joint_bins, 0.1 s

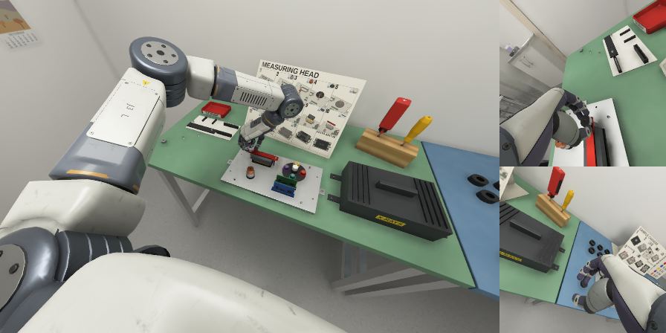R joints 124 105 -101 128 76 -82 35, 395 -455 188, 0 0 -100, 98 -21 0, 28, tips 15 26 125, 24 68 125, 7 68 125, -10 40 66, -21 40 59. L joints 105 22 -119 82 98 -105 163, 560 209 73, 0 0 -100, 34 -94 0, 17, tips 15 -30 124, 24 -62 125, 7 -62 125, -10 -40 64, -21 -39 58. Torso joints 618. Base. Head 23 49. Camera 122 31 506, 60 26 -76, 39 -92 0

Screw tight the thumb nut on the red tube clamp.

128 128 128 128 128 128 128 73 128 128 128 128 128 128 128 128 128 128 128 128 128 128 128 134 132 123 146 112 139 105 6 128 128 128 128 129 128 128 128 128 128 128 126 128 127 127 129 128 128 128 128 128
